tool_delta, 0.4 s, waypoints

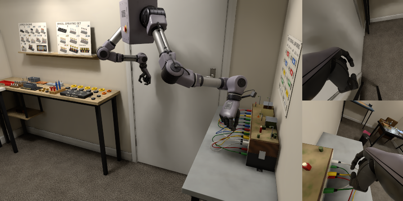R 389 506 921, 24 97 -2, -73 17 -66, 0, tips 13 37 107, 22 56 110, 5 45 65, -12 42 57, -28 40 52. L -84 509 1740, -47 87 -12, -84 -48 -24, 11, tips 15 -28 108, 22 -64 110, 5 -44 74, -11 -40 66, -27 -38 59. Base. Camera 646, -1 35 94, 100 3 0

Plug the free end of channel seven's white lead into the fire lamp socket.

R477507474502497491523t503483502i502517500m500500508r500498509l500498507 L500500500500500500501t499500500i500500500m500500499r500499499l500500500 B500500500
